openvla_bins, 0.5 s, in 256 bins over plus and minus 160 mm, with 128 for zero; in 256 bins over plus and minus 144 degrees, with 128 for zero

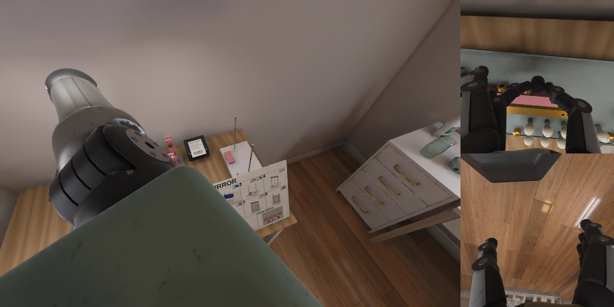R 263 923 700, 8 67 74, 73 -54 42, 126, tips 0 -79 143, 23 77 145, 0 78 144, -23 78 145. L -563 78 903, -5 61 79, 94 -23 24, 19, tips 0 20 144, 23 -84 143, 0 -17 145, -23 -80 145. Base. Head 49 53. Camera 1602, 0 -60 -80

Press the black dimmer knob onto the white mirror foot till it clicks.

128 128 128 128 128 128 255 128 128 128 128 128 128 128 128 128 128 128 128 163 106 108 128 113 109 8 128 128 128 128 130 129 128 128 128 128 129 128 128 128 128 128 128
